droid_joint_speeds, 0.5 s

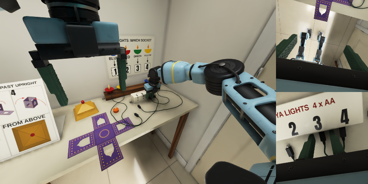R joints -36 142 50 59 115 -62 14, 704 -403 822, 24 -1 -97, -1 -100 0, 34. L joints 160 2 -81 75 123 -107 80, 429 -48 1104, 0 0 -100, 0 -100 0, 110. Torso joints 278. Base. Camera 232 -44 1203, 76 -42 -50, -48 -88 0

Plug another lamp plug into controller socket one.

[0.11, 0.00, 0.16, 0.51, -0.28, -0.05, 0.49, 0.69, 0.01, -0.01, 0.00, -0.01, 0.00, -0.01, 0.00, 0.00, -0.003, 0.000, 0.000, 0.000]
